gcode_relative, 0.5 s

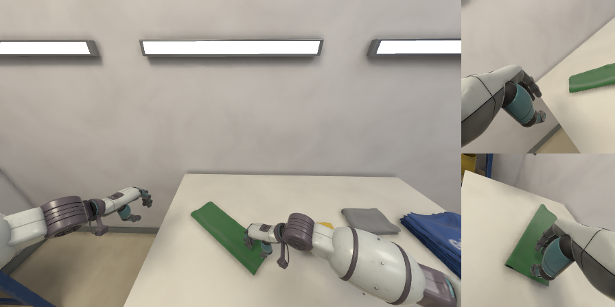R 528 -106 861, 2 3 -100, 67 74 3, 37, tips 21 29 153, 30 87 155, 6 87 155. L 606 367 1003, 30 -9 -95, -90 29 -31, 37, tips 21 -29 153, 30 -87 154, 6 -87 155. Base. Head 0 30. Camera 172 1 1525, 87 0 -50, 0 -100 0

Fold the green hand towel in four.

T1 G91 G1 X0.0 Y-0.6 Z-21.8 A-0.1 B0.1 C0.0 S36.9
T2 G91 G1 X-50.9 Y48.5 Z-0.1 A-1.4 B-3.5 C5.6 S37.4
